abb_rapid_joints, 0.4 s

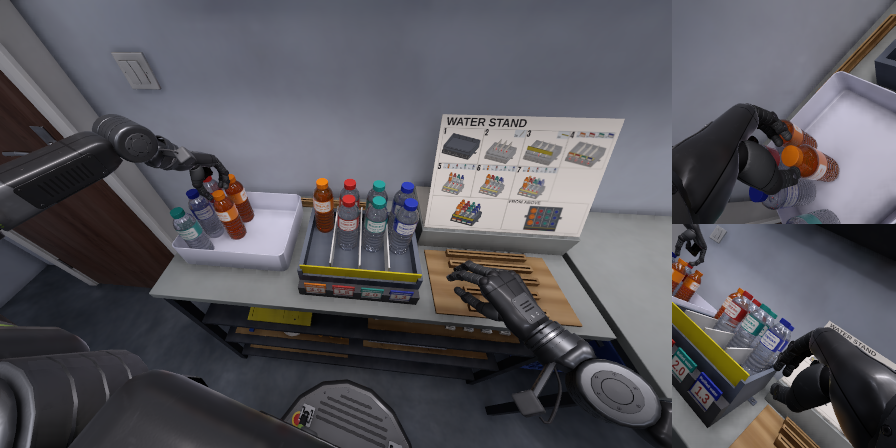R joints 54 76 -88 135 -55 -23 117, 385 -132 151, 52 48 -71, 52 48 71, 16, tips 15 31 124, 24 62 126, 6 62 126, -10 40 66, -21 39 60. L joints 112 90 -106 101 84 -56 11, 448 496 195, 0 0 -100, -100 3 0, 37, tips 15 -21 124, 24 -73 125, 6 -73 126, -10 -40 66, -21 -39 59. Torso joints 278. Base. Head 19 45. Camera 93 27 587, 63 23 -74, 32 -95 -2
T_ROB_R: MoveAbsJ [54.5,76.3,-88.1,135.3,-55.2,-22.7,117.4], vmax, fine, tool0;
T_ROB_R: g_MoveTo 15.6;
T_ROB_R: Set_thumb [15.0,31.4,124.4];
T_ROB_R: Set_index [23.7,61.9,125.9];
T_ROB_R: Set_middle [6.2,62.1,125.7];
T_ROB_R: Set_ring [-9.8,40.3,66.2];
T_ROB_R: Set_little [-20.9,39.5,59.6];
T_ROB_L: MoveAbsJ [111.9,90.3,-106.4,101.2,83.7,-55.9,10.8], vmax, fine, tool0;
T_ROB_L: g_MoveTo 36.7;
T_ROB_L: Set_thumb [15.0,-21.0,124.4];
T_ROB_L: Set_index [23.9,-72.8,125.2];
T_ROB_L: Set_middle [6.0,-72.6,125.6];
T_ROB_L: Set_ring [-10.2,-40.1,66.1];
T_ROB_L: Set_little [-21.2,-39.5,59.3];
Set_torso [277.9];
Set_base [0.0,0.0,0.0];
Set_head [18.7,44.9];

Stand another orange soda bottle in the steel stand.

T_ROB_R: g_MoveTo 15.7;
T_ROB_R: Set_thumb [15.0,31.0,124.2];
T_ROB_R: Set_index [23.7,62.0,125.9];
T_ROB_R: Set_middle [6.2,62.0,125.8];
T_ROB_R: Set_ring [-9.8,39.7,66.1];
T_ROB_R: Set_little [-20.6,39.5,59.6];
T_ROB_L: MoveAbsJ [110.0,90.1,-107.4,100.6,83.6,-53.4,10.7], vmax, fine, tool0;
T_ROB_L: g_MoveTo 36.5;
T_ROB_L: Set_thumb [15.2,-21.6,124.4];
T_ROB_L: Set_index [23.8,-72.9,125.1];
T_ROB_L: Set_middle [6.0,-72.7,125.6];
T_ROB_L: Set_little [-21.8,-39.5,58.8];
